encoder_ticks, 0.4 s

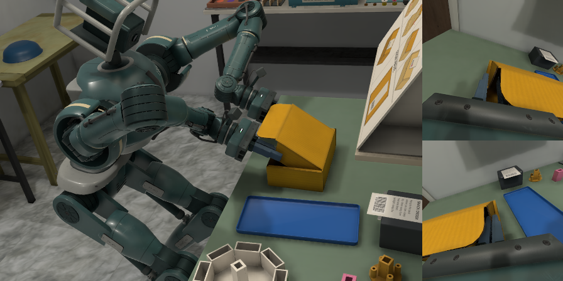R joints 124 20 -127 130 -145 80 129, 495 -79 831, 92 -1 -38, -3 -100 -5, 2. L joints 111 32 -115 131 -152 86 115, 497 97 833, 92 0 -39, 2 -100 5, 20. Torso joints 156. Base. Camera 783 -1037 1529, -37 76 -53, 93 35 -14
3462,2274,601,3523,396,2963,3518,2,3312,2411,743,3541,322,3022,3353,20,156,0,0,2048

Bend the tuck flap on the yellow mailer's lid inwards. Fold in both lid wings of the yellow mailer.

3462,2275,601,3524,394,2962,3520,0,3314,2410,748,3551,326,3034,3354,20,156,0,0,2048
